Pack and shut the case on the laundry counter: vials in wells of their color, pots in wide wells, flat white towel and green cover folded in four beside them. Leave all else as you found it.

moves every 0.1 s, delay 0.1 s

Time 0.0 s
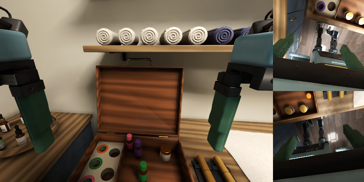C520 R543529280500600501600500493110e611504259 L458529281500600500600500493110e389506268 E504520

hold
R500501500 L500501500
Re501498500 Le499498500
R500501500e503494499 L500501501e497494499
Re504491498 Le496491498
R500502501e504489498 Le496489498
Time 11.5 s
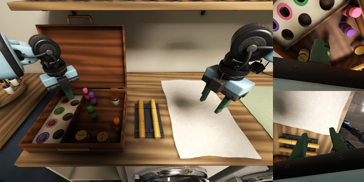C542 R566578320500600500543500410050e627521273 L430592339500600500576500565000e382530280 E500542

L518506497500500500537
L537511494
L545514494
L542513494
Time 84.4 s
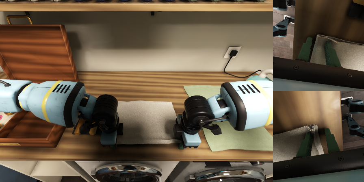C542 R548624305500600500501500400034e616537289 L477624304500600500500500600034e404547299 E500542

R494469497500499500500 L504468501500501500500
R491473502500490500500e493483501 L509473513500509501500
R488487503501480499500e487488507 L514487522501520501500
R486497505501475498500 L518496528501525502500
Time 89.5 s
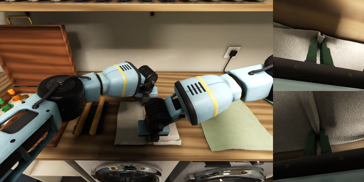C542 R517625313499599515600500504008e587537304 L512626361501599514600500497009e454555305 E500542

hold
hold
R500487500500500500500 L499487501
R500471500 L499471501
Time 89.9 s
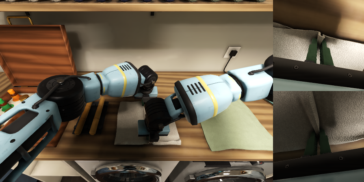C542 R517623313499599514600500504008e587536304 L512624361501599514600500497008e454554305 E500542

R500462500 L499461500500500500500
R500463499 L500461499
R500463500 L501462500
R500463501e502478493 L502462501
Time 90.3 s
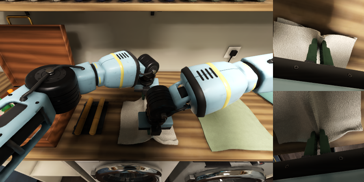C542 R517608313499599514600501504008e590527301 L512609361501599514600500497008e452545306 E500542

R499461502500501500500e502476492 L504460501
R499457503 L506457501500498500500
R499454503500502499500 L507454502500497500500
R499459503 L508459502499497500500
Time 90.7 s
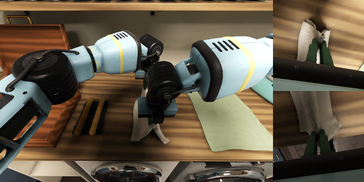C542 R516590314499599515600501502008e592517297 L514590361501599514600500499008e456535304 E500542

R499475502 L506474502
R500492501
hold
hold
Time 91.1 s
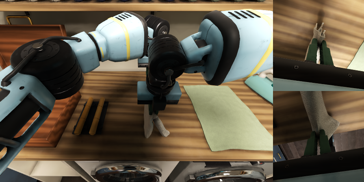C542 R516581314500599514600500501008e592514296 L516581362500599513600500500008e459532303 E500542

hold
B500502500
B500505500
B500508500
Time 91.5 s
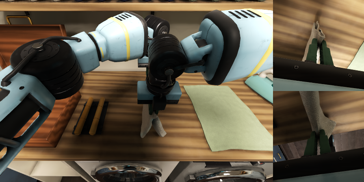C542 R516581314500599514600500501008e591514296 L515581362500599514600500500008e458532303 E500542

B501511500
B501514500
B501518500
L499500500 B501521500
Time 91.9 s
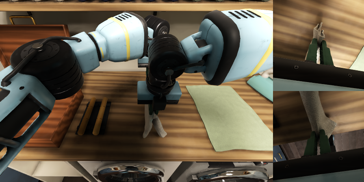C542 R516581314500599514600500501008e591514296 L515581362500599513600500501008e459532303 E500542

B501523500
B501526500
B501528500
B501531499
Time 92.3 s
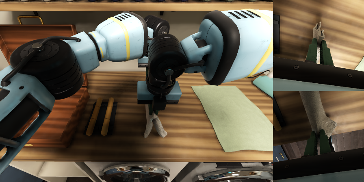C542 R516581314500599514600500501008e590514296 L515581362500599513600500501008e457532303 E500542

B501533499
B501534500
B501536500
B502537500
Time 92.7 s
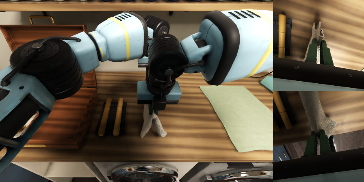C542 R516581314500599514600500501008e590514296 L515581362500599513600500500008e457532303 E500542

B502538500
B502539500
B501539500
B501539500
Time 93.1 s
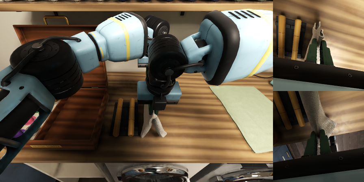C542 R516581314500599514600500501008e589514296 L515581362500599513600500500008e457532303 E500542

B502539499
B502539499
B502538500
B501537500
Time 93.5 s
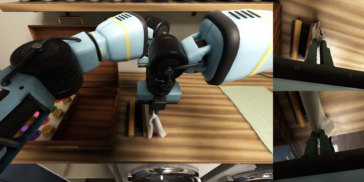C542 R516581314500599514600500501008e590514296 L515581362500599513600500501008e457532303 E500542

B501536500
B501534500
B502532500
B502531500
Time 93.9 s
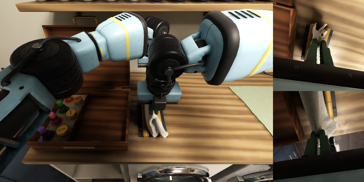C542 R516581314500599514600500501008e590514296 L515581362500599513600500500008e457532303 E500542

B501528500
B501526499
B501523499
B501520500
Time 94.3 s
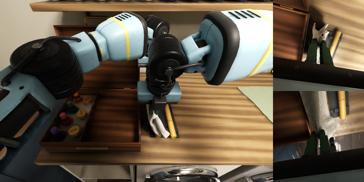C542 R516581314500599514600500501008e591514296 L515581362500599513600500500008e458532303 E500542

B500517500
B500515500
B500511500
B501508500
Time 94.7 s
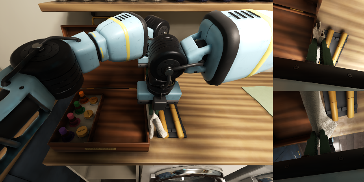C542 R516581314500599514600500501008e591514296 L515581362500599513600500500008e459532303 E500542

B501505500
hold
hold
hold
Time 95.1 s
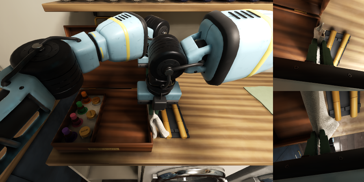C542 R516581314500599514600500501008e592514296 L515581362500599513600500500008e459532302 E500542

hold
hold
R486512499 L486512500
R473524498 L473523499
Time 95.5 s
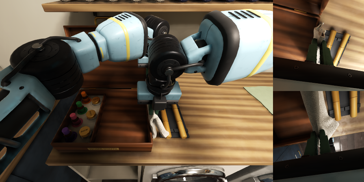C542 R516581314500599514600500501008e589515297 L515581362500599514600500500008e456533303 E500542

R465529498 L465529499
R466527499 L466527499500499500500
R469527498 L468527498
R470527498e467513508 L470526498
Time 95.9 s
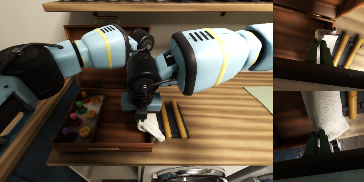C542 R502594313501599514600499501008e575521303 L501594361500599514600500501008e440538306 E500542

R470526499e467513506 L471526499
R471525500 L471525500
R473525499 L472525500
R474523500 L474524500
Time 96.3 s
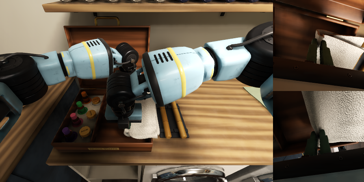C542 R489605313500599514600499501008e561528305 L488605361500599513600500501008e428543306 E500542

R475523500 L475524500
R476523500 L477523501
R480521499 L481520500
R485518499 L485517500
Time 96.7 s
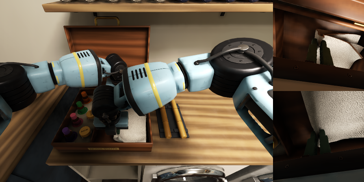C542 R478615313500599514600499501008e550536305 L478615361500599513600500501008e420548304 E500542

R487516500 L486516500
R488515500 L488516500
R492510499 L492510500
hold
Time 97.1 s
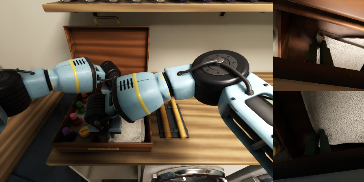C542 R473621313502599515600498501008e544540305 L472622361500599513600500501008e416551304 E500542

L498503501
hold
hold
R499500501500500500500 L499501501500500500500
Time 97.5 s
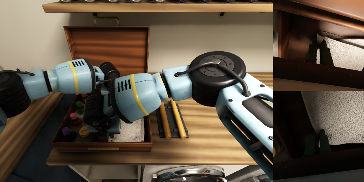C542 R473621313502599515600498501008e544540305 L472622361501599513600499501008e416551304 E500542

hold
hold
hold
hold
R499500501500500500500 L499500501500500500500
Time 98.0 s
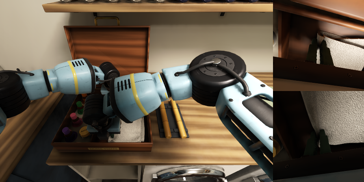C542 R473621313502599515600498501008e544539305 L472622361501599513600499501008e416551303 E500542

hold
hold
R500501500
R500500500500500500500 L500500500
hold
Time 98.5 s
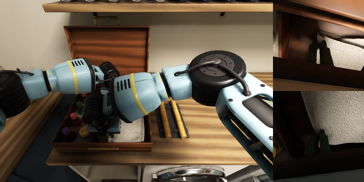C542 R473621313503599515600497500008e544539305 L473622360501599513600499500008e416551303 E500542

L499501501500500500500
hold
hold
hold
R499501501500500500522 L499501500500500500522
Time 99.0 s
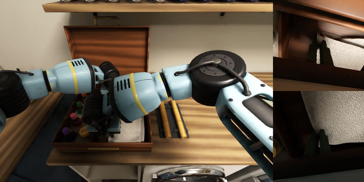C542 R474621313503599515600497500008e544539304 L473622361502599513600498500008e416551303 E500542

hold
hold
hold
R500501500 L501500500
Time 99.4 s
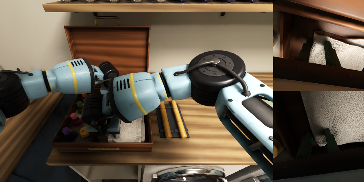C542 R473621313503599515600497500030e544539304 L472622360502599513600498500030e416551303 E500542

R491501499499499503500 L493500500500499501500
R482500498 L484499500
R484488499 L484488501500500501497
R491472500 L490474500
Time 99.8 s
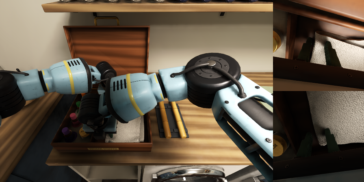C542 R468619313501599514600499501030e541540303 L468620360501599513600499501027e412549302 E500542

R500461501 L498464500
R508459502500501501520 L504462499500499500523
R519465507500506502500 L509465499500497500500
R529474513499513502500 L512470499499493499500
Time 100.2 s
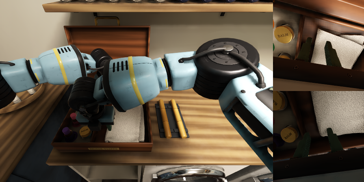C542 R471602314499599514600501498050e547530304 L469604360500599514600499503046e412542302 E500542

R539486517498519503500 L514481499498486498500
R546494521498523504500 L515489499498480497500
R549499522498524504500e547495501 L516495498499477496500
R550499523498524504500 L517496498499476496500
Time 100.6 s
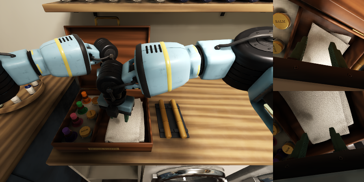C542 R490598323498599512594506466050e565527305 L475598360501599512595495529051e416539303 E500542

R549499522499524504500 L517497497499476496500
R549500522499524504500 L518498497499476496500
R548499522498524504500 L519498498498475495500
R548499522498523504500 L519498498498476495500
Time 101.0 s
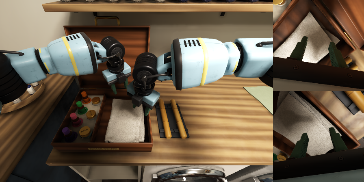C542 R511598332496599511575511435050e585528303 L483597359504599511578490562051e422539304 E500542

R548499523498523503500e536501488 L518498498499476496500e512496502
R549499523498524503500e534501487 L518499497499476496500
R549498523499524504500e533502486 L518498498499476496500
R549500522499524504500e530504486 L518498498498476496500
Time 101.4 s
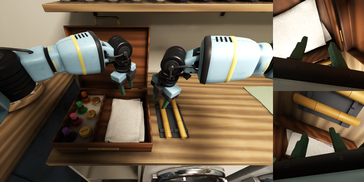C542 R532597342493599511547513413050e601528297 L491596358506599511550487586051e427538305 E500542

R548499522498524504500e527504486 L518498498498476496500
R548498523498524504500 L518498498499476496500
R549500523499524504500 L518499498499476496500
R546499521499522504500 L518496498499477496500
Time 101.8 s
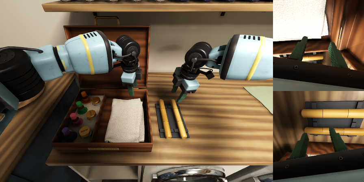C542 R556596353490599511507512401050e612531291 L499594357508599512511487599051e432537306 E500542

R530499514499514502500 L512498498499485497500
R511500505500505500500
hold
L499501500500500500500
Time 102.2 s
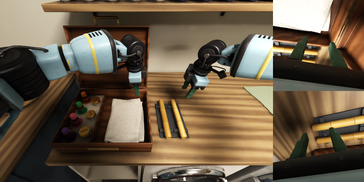C542 R561596356490599512499512401050e615532290 L502594357509599512502488599051e435537306 E500542

R500499500500500500500
R500500500
B500499500
B500498500
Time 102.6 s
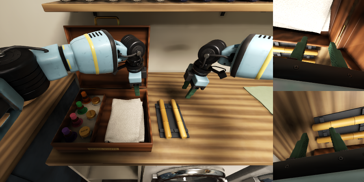C542 R561596356490599512498512401050e614532290 L502594357508599512502488599051e434537306 E500542

B500496500
B500493500
B500491500
B500489500
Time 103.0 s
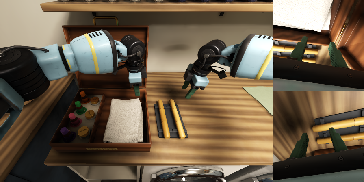C542 R561596356490599512498512401050e614532290 L502594357509599512502488599051e435537306 E500542

B499488500
B499486500
B500484500
B500482500
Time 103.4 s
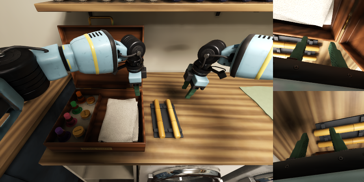C542 R561596356490599512499512401050e615532290 L502594357509599512502488599051e435537306 E500542

L501500501 B500481500
B499479500
B499477500
B499475501
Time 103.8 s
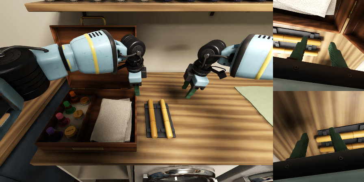C542 R561596356490599512499512401050e615532290 L502594357509599512502488599051e435537306 E500542

B500474501
B500472500
B500471500
L500500500 B499470500
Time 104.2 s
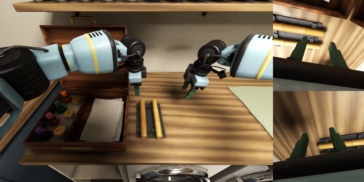C542 R561596356490599512499511401050e613532290 L502594357508599512502488599051e433537306 E500542

B499468500
B499467500
B499466500
B499465500
